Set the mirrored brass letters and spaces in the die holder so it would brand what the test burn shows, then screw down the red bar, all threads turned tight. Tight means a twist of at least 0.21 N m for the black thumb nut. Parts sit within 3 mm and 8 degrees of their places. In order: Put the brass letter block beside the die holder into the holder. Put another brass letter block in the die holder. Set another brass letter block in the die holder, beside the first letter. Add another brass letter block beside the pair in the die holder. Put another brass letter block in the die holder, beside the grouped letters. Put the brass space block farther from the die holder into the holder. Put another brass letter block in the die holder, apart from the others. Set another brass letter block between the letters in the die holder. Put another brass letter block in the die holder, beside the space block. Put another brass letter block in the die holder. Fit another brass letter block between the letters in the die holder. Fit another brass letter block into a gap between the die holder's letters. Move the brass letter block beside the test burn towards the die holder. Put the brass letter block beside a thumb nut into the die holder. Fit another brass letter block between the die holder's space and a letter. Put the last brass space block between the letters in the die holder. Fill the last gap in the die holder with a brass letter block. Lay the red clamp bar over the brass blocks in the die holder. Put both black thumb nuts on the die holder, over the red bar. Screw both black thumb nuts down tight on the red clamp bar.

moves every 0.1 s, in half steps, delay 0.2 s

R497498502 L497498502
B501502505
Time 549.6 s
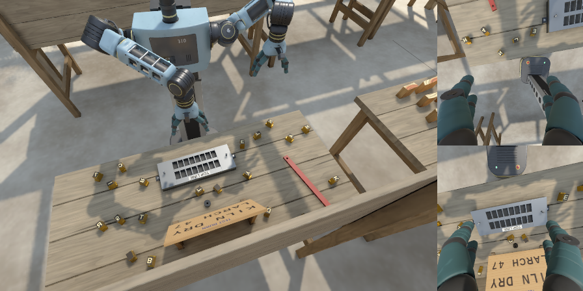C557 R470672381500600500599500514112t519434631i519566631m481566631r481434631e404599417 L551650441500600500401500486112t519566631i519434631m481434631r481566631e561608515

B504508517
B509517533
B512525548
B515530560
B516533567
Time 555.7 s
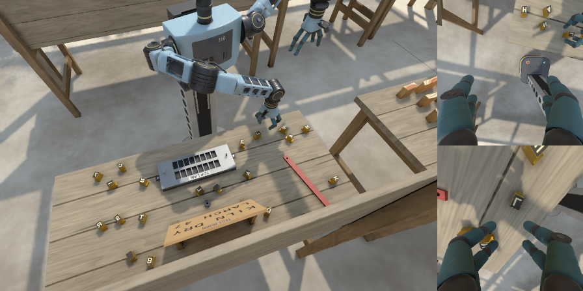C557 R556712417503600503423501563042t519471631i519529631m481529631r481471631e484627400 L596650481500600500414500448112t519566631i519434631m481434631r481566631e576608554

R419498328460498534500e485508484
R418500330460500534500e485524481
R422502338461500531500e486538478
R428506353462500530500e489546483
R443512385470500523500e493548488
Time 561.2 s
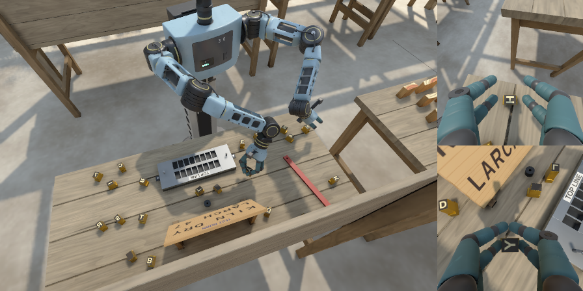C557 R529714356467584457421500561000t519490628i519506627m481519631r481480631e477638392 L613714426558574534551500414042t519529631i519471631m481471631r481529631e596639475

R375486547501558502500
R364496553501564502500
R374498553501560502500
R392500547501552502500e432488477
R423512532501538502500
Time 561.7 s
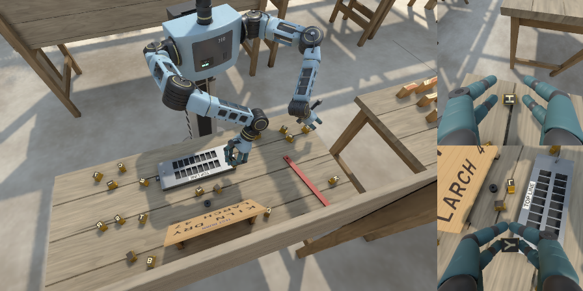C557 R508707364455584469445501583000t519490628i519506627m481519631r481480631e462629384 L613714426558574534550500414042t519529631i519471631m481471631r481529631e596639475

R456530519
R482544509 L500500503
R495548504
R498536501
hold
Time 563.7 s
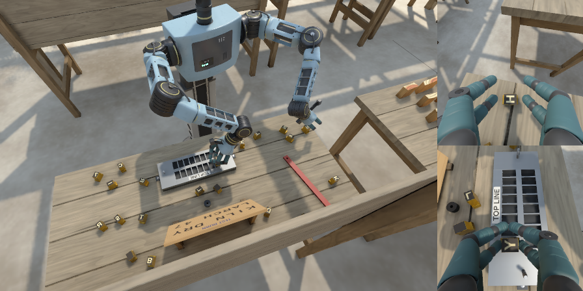C557 R493716371448584483468500595000t519490628i519506627m481519631r481480631e454633381 L613716426558574534551500414042t519529631i519471631m481471631r481529631e596640474

R498514501500500500500 L498534501t500488500i500512500m500512500r500488500
R498514501m500486495 L498522501t500488500i500512500m500512500r500488500
R498514501t500496501i500505502m500491497r500510497 L498512501t500498499i500503499m500503499r500497499
R498510501t500489503i500514504m500500499r500501499 Lt500497498i500507497m500507497r500493497
R498506501t500485503i500519504m500506500r500495500 Lt500494497i500510496m500512495r500488495
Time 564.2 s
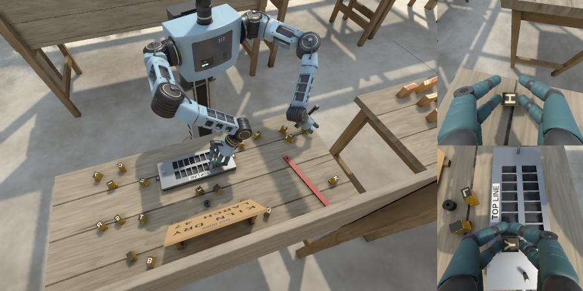C557 R493720371448584483468500595000t519490628i519506627m481519631r481480631e455634381 L613724426558574534551500414023t519519631i519480631m481479631r481521631e595645473

Ri500516503m500506500r500494500 L498496501i500511496m500513496r500486496
Rm500506500r500494500 L497482502r500487496
R497496502m500503500r500497500 L497464502
R497484502 L498438501i500501500
R497466502 L497418502
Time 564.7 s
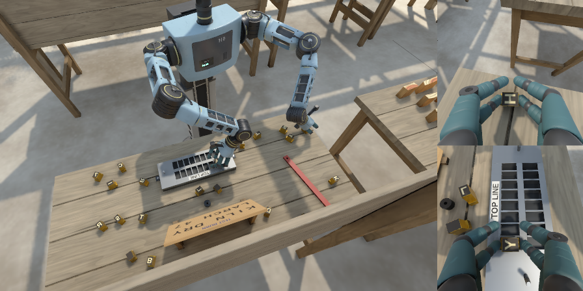C557 R493721371448584483468500595033t519475631i519524631m481525631r481475631e456635381 L613724426558574534551500414005t519512628i519491627m481480631r481520631e595645473

R497440502 L494412502500502500500
R497420502 L487422500500506500500
R496416501500502500500 L474448493500516500500
R492428499500506500500 L463474488502524499500
R493452501 L466490489502522499500e500504500
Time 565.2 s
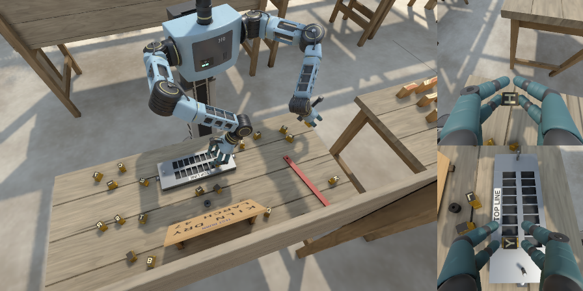C557 R493713371448584482468500595035t519474631i519525631m481526631r481474631e453631381 L613709426558575533549500413004t519512628i519492627m481480631r481520631e597637476

L479496493500512500500e504528505
Re504494502 Le506546511
R494498502501504502500t500497500i500504500m500503500r500497500 L487500500500508500500e505550513
R480498500501512502500 L456498489500530500500
R462500500500526500500t500497500i500503500m500502500 L413498474500558500500
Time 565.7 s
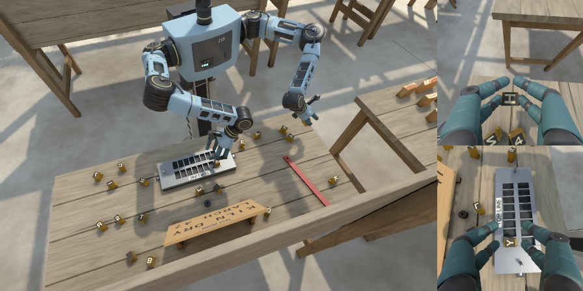C557 R492703371448584484471500596035t519474631i519526631m481526631r481474631e450626381 L608706424562574526539500408004t519512628i519492627m481480631r481520631e598639478

R436500496500544500500 L374496456500584500500
R414500494500562500500 L348496449500600500500
R391500494500580500500 L334498444500610500500
R375498493500594500500 L326498443500616500500
R360498493500606500500 L320498442500620500500e474484457
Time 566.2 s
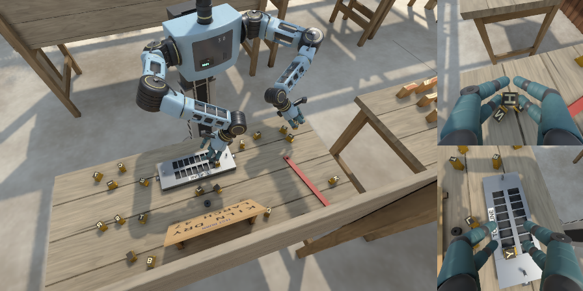C557 R485703371446584494488500599041t519471631i519529631m481529631r481471631e443626380 L593706418567574503504500400004t519512628i519492627m481480631r481520631e597642476

R353498493500612500500 L318498442500622500500e475480458
R347500493501618502500 L319498444500624500500e473480463
R346500491501620502500 L319498444500624500500e472482464
R346498491501622502500e353542575 L320498445500624500500e473482463
R346498488500620503500 L320498445500624503500e465480461
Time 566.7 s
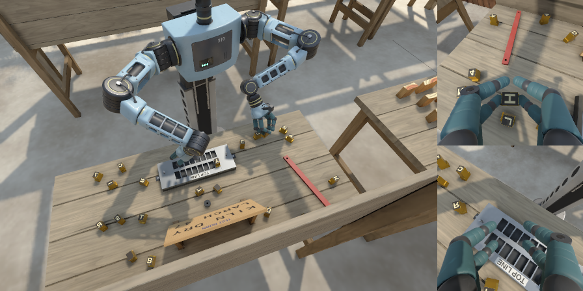C557 R454703369460584536565499576042t519471631i519529631m481529631r481471631e413629383 L551706402541574447420501440004t519512628i519492627m481480631r481520631e591639467

R347500490501620502500 L320498445500624503500
R348498487501620502500 L321496447500622503500
R346500485501622502500 L325498449501622502500
R351498485500616503500 L337496454500614503500e385424430
R368500487501602504500 L367492459498594504500e382430440
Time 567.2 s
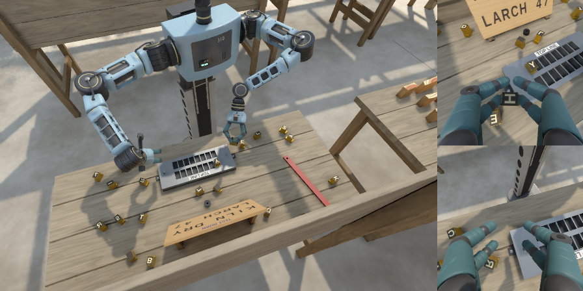C557 R422703366504584555600499495042t519471631i519529631m481529631r481471631e383638401 L511707389484575436403501526004t519512628i519492627m481480631r481520631e582635457

R386500490500588503500 L394488461495572504500e416490457
R396498490500582503500 L413486464495560504500e458566472
R388496486500590503500 L422490472498556504500e474612480
R375496483501600502500 L430494479498552504500
R370498483501600502500 L445496485500540503500
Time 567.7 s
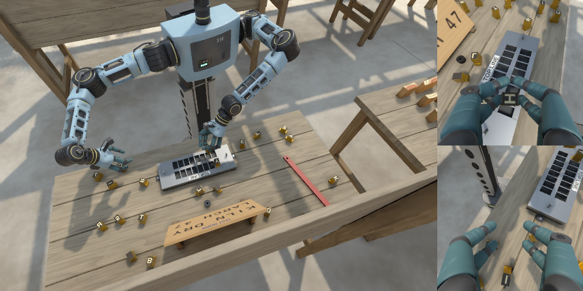C557 R395703362540583537568499427042t519471631i519529631m481529631r481471631e373646418 L481707380447576461441501581004t519512628i519492627m481480631r481520631e563630445

R374500484498594501500 L460500491500528503500
R393500487498580501500 L478514497498516501500
R414502491500566503500 L491530502
R439518494500548503500 L501542502
R461538495500532503500 L504544502
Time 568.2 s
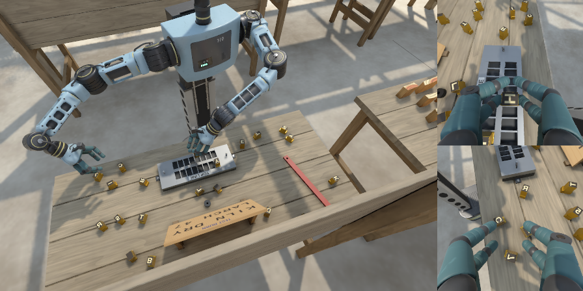C557 R371703358555583506511500401042t519471631i519529631m481529631r481471631e370649426 L469706377437575478466500594004t519512628i519492627m481480631r481520631e556646443

R478556497500518503500 L501534502
R489562499
R494544502498504501500
hold
hold
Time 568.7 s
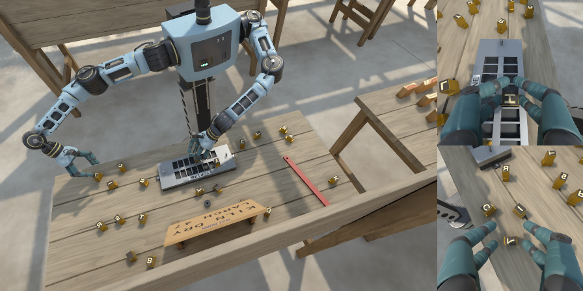C557 R360710355554584490481501402042t519471631i519529631m481529631r481471631e371650424 L469715377437574478468500595004t519512628i519492627m481480631r481520631e554652443

hold
hold
R502498503
hold
hold
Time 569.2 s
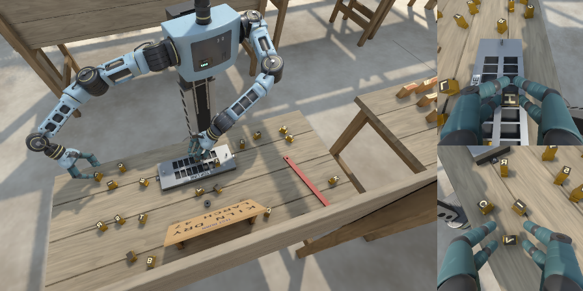C557 R359715355554584489480500402042t519471631i519529631m481529631r481471631e371650424 L469715377437574478468500595004t519512628i519492627m481480631r481520631e554652443

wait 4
R504500505
hold
hold
hold
R501496504
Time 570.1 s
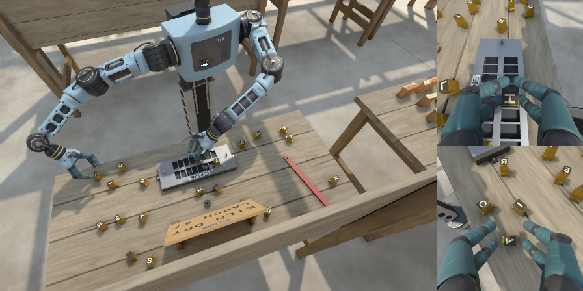C557 R359715355554584489480500402042t519471631i519529631m481529631r481471631e371650424 L469715377437574478468500595004t519512628i519492627m481480631r481520631e554652443

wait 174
L504498505
L505498506500500503500
L507500505
R504498505 L505502506
R504502505500498500500 L505506506
R507510505500496500500 L504508505501498502500
R508522504498494501500 L502512503
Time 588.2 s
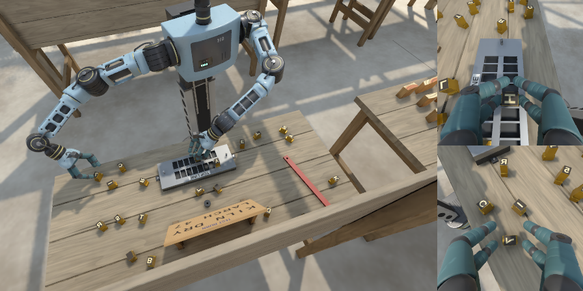C557 R360715355554584489480500402042t519471631i519529631m481529631r481471631e371650424 L470715377436574478468500595004t519512628i519492627m481480631r481520631e555653443

R511532504498494501500e506514482 L501514502
R508538504e510516480 L501516504
R505538503500496500500e514516476 L501514504
R502526503 L501510504
hold
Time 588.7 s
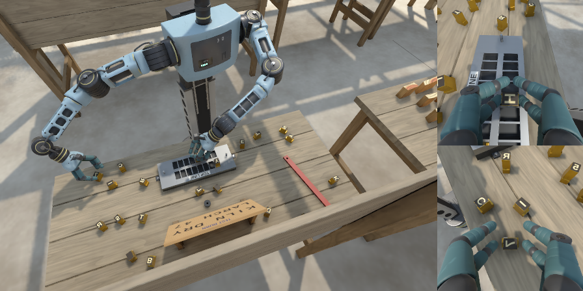C557 R361721355554584491483500401042t519471631i519529631m481529631r481471631e372652422 L470718377436573478467499594004t519512628i519492627m481480631r481520631e555655444

R502500506
hold
hold
hold
hold
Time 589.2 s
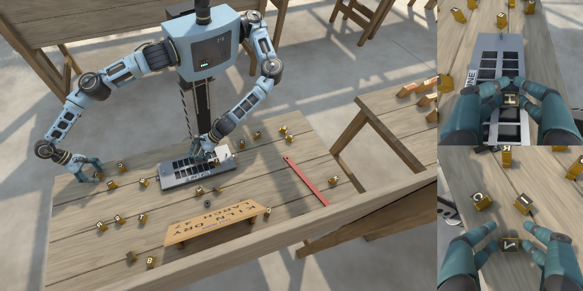C557 R361724355554584492485500401042t519471631i519529631m481529631r481471631e373653420 L470720377436573478467499594004t519512628i519492627m481480631r481520631e555656444

hold
hold
hold
hold
R501502504t500505500i500495500m500495500r500505500e506510498 L500502503
R501506504t500512500i500488500m500488500r500512500e509518498 L500506503t500503501i500496501m500509497r500492497
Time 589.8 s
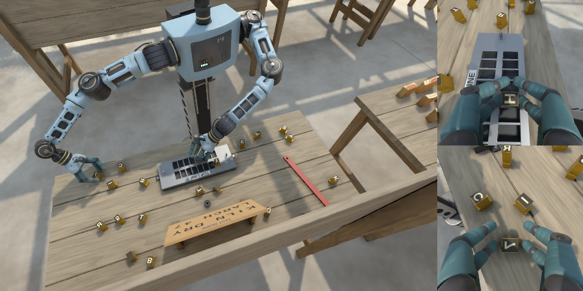C557 R361724355554584492485500401042t519471631i519529631m481529631r481471631e373653420 L470720377436573478467499594004t519512628i519492627m481480631r481520631e555656444

R504506505t500512500i500488500m500487500r500512500e506518498 Lt500509502i500489503m500501499r500499499
Rt500503500i500497500m500497500r500503500 L502500503t500513503i500484504m500495500r500505500
Rt500503499i500494498m500494498r500506498 L502486503t500511502i500485503m500493500r500506500
R502496503t500505498i500491496m500489496r500511496 L502466503m500494501r500506501
R502482503t500507497i500488495m500486495r500513495 L500438503m500497500r500503500
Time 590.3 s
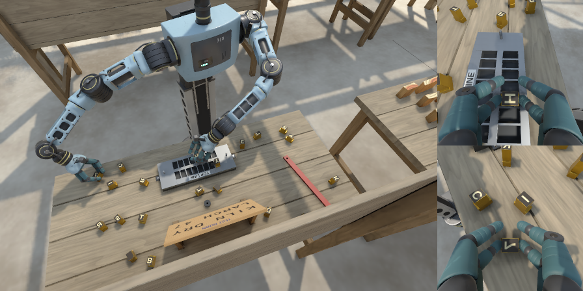C557 R361726355554584492485500401021t519482631i519519631m481521632r481479632e374656420 L470721377436573478467499594020t519520630i519483630m481479631r481521630e554656444

R501464504i500492497 L501420504i500498500r500501500
R502436506t500502499 L504416505500498500500
R505416506r500512496 L508424507500496500500t500503500i500497500m500497500r500503500
R508410507500498500500 L517448509500486500500
R512420506500494500500 L530474509499474498500e524442504
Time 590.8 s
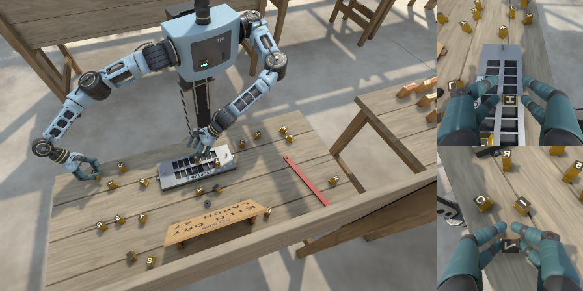C557 R361719355554584492485500401004t519488628i519508627m481520631r481480631e373654422 L470707377436573477466499594036t519526631i519474631m481474631r481526631e557649443

R522446508500486500500e496494508 L547492514500458497500e523412507
R533472513500476500500 L561498516500444497500
R542490515500468500500 L570500521502440499500e484362515
R548496516499464498500 L571500526504440499500e496404518
R552496518499460498500 L568500525506440501500
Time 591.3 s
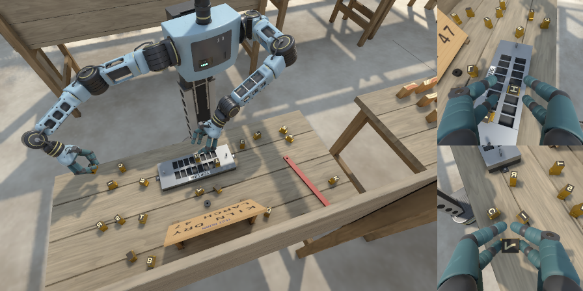C557 R365707356554584497494500400004t519488628i519508627m481520631r481480631e370651426 L479703379446574461442501581041t519529631i519471631m481471631r481529631e562632445

R570496521500446500500 L582500524504426499500
R595496527500426500500 L605498524504406499500e557532521
R620496533500406500500 L625496527503390498500e546524520
R636496538500392500500e511472459 L635496529504380499500e528516513
R643496540502384499500e517462444 L638498534504376499500e515512506
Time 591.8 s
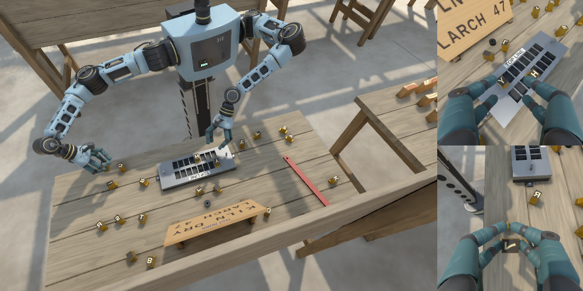C557 R380707361551584518534500406004t519488628i519508627m481520631r481480631e370650425 L498703384474577441408499539041t519529631i519471631m481471631r481529631e569623450

R646498541502380499500 L641500537504376499500e507510502
R648498540502380499500 L642500539504376499500
R649496538502380499500 L642500542506376501500
R649496538502378499500 L643500543507376502500
R649496538502378499500 L643500546507376502500
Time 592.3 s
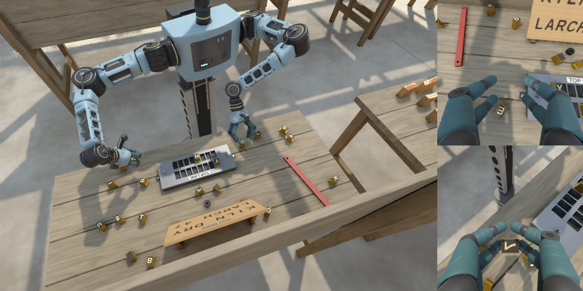C557 R410707369518584551594501465004t519488628i519508627m481520631r481480631e374644414 L529703390528579445412498453041t519529631i519471631m481471631r481529631e575626453

R650498535502378499500 L641500547505376503500e515510509
R648498534502380499500e621468395 L639500548505376503500e517508512
R649498531500380497500e642466402 L635500549504378505500
R650496530500380497500e657464415 L631500550502380506500
R650496530500380497500e668472432 L622500549502388506500
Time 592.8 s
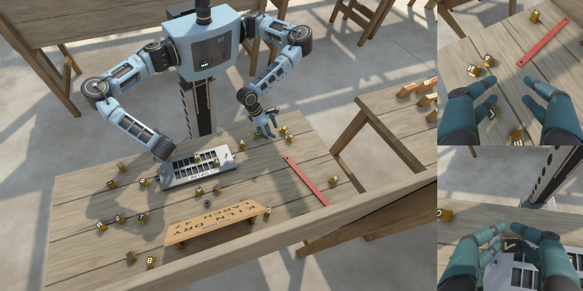C557 R437707376474583549589501545004t519488628i519508627m481520631r481480631e393638393 L557703399556581484475499403041t519529631i519471631m481471631r481529631e579628455

R649496531500382497500e668478452 L611500545502398506500
R641498527500390497500 L592502540501414504500
R628498524500400497500 L573502532500430503500
R610498521499416498500 L551514523498448501500
R590498518499430498500 L534536517500464500500
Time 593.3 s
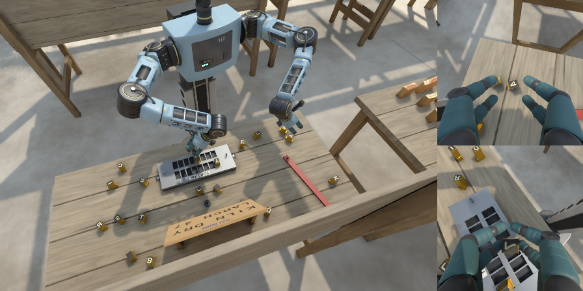C557 R471707381445583508514500599004t519488628i519508627m481520631r481480631e427632379 L584703410545584531557500418041t519529631i519471631m481471631r481529631e585633461

R567498514500448497500 L519554511500480500500
R545498508500464497500 L509562505500490500500
R526506505500480497500 L502550503
R512518503499490498500 L498528501
R504532502 L497510502
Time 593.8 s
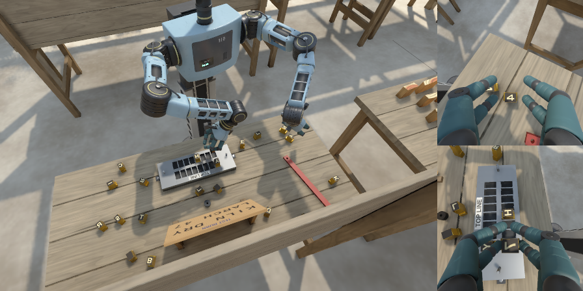C557 R487707384447583484470500595004t519488628i519508627m481520631r481480631e446631379 L590713413536584541574501432041t519529631i519471631m481471631r481529631e586638461

R501544502
R500542503
R498528501
R498512501
hold
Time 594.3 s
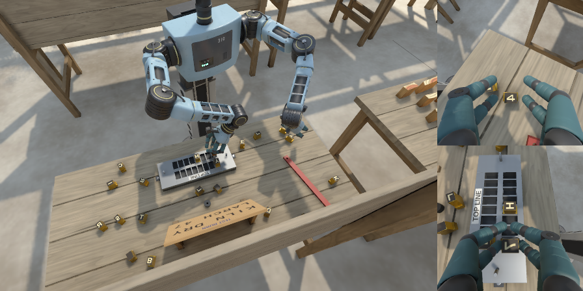C557 R488715384448583482468500595004t519488628i519508627m481520631r481480631e450635380 L590715413536584540574501432041t519529631i519471631m481471631r481529631e586640461

hold
R500498503
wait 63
R497500500502500499500 L498504501499500498500
R497502500 L498512501
R497506500502500496500 L498524501
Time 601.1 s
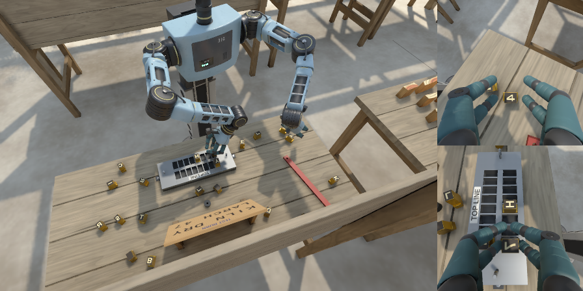C557 R488716384448584482468500595004t519488628i519508627m481520631r481480631e450636380 L590715413536584540574501432041t519529631i519471631m481471631r481529631e586640461

R497508500 L499534498
R498510501 L497540500
R497512502 L498540501t500494500i500506500m500506500r500495500
R498514504 L500534503t500488500i500512500m500512500r500489500
R500514503 L500524503t500488500i500512500m500512500r500489500
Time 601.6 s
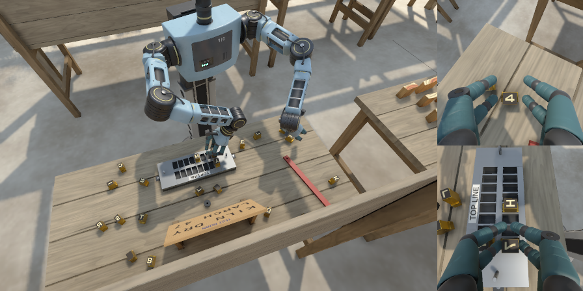C557 R488718383450585483468500595004t519488628i519508627m481520631r481480631e449636379 L590721412537584540574500432041t519529631i519471631m481471631r481529631e584643459

Lt500498500i500505500m500505500r500495500
Lt500498499i500504499m500505499r500496499
R498500501 Lt500496498i500507497m500510497r500491497
Lt500493498i500510496m500512496r500488496
Lt500495498m500512496r500488496
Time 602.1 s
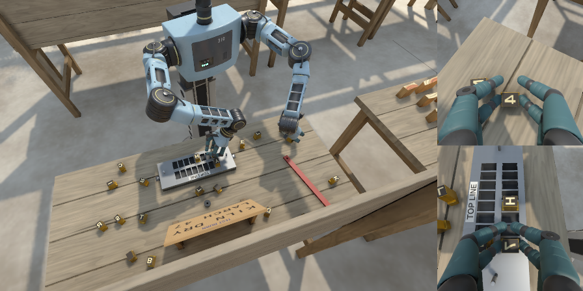C557 R488720383450585483468500595004t519488628i519508627m481520631r481480631e449638380 L590726412537584540574500432020t519518631i519483631m481480631r481521631e583646459

hold
Li500502499m500511496
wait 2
R500500503t500499501i500502501m500489496r500510497
R500504503t500494502i500508503m500496498r500504499
Rt500488502i500515504m500504500r500496500
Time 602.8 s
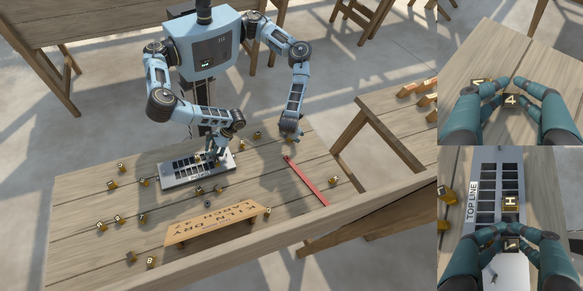C557 R488721383450585483468500595004t519488628i519508627m481520631r481480631e449638380 L590726412537584540574500432004t519512628i519492627m481481631r481520631e583646459

R498500501t500488502i500516503m500506500r500494500 L500496503
R498484501m500506500r500494500 L500484503
R498466501m500504500 L500466503
R498440501r500498500 L497438502
R496422501 L497418502
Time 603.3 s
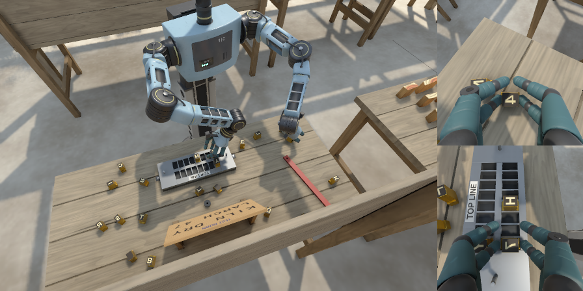C557 R488720383450585483468500595033t519475631i519524631m481525631r481475631e449638380 L590724412537584540573500432004t519512628i519492627m481481631r481520631e584646459

R485418497500494500500 L495412504502502499500
R466428489500488503500t500497500i500504500m500503500r500497500 L493422501502506499500
R430452469500476503500e425464498 L485448497502514499500
R392476450500464503500m500502500e386468503 L474472493500526500500
R354492434500450503500r500499500e341480515 L457490488500542500500
